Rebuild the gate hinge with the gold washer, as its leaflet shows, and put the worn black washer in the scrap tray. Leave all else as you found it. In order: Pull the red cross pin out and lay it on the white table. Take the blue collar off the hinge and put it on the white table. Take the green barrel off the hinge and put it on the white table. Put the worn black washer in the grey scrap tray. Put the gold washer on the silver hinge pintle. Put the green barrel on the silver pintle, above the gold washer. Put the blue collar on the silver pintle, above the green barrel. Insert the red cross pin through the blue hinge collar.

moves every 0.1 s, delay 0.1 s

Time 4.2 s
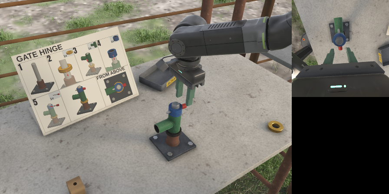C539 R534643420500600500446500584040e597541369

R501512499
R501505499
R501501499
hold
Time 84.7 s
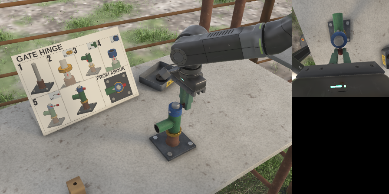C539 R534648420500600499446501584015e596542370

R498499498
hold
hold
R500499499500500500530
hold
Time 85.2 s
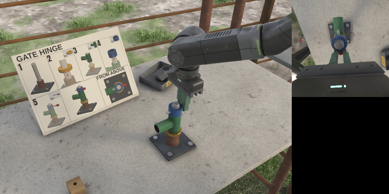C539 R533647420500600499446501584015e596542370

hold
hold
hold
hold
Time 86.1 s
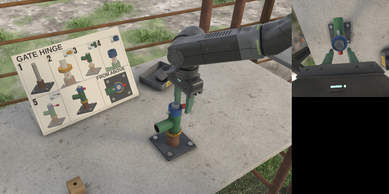C539 R533646420500600499446501584045e597542370

R507471503500500500540
R512463507500500500540
R519461512500500500540
R523465513500500500540
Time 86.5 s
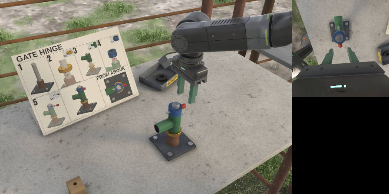C539 R537633422500600500446500584067e604538368

R522471512500500500532
R517479510
R511487506
R506492503
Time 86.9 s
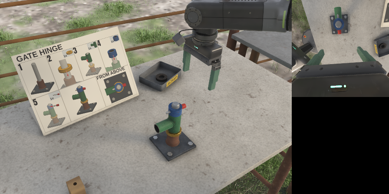C539 R545622427499600499446500584110e610535368

hold
hold
R501500499
hold
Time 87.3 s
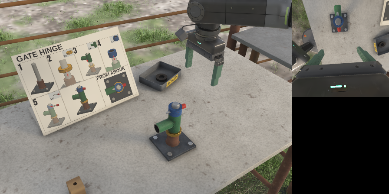C539 R546621428500600500446500584110e610535368

hold
hold
hold
hold
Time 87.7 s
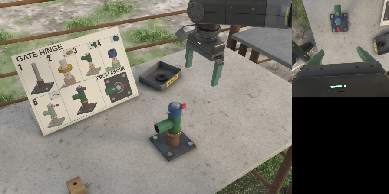C539 R546621428500600500446500584110e610535368

hold
hold
hold
hold
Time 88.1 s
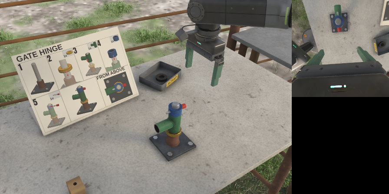C539 R546621428500600500446500584110e610535368

done
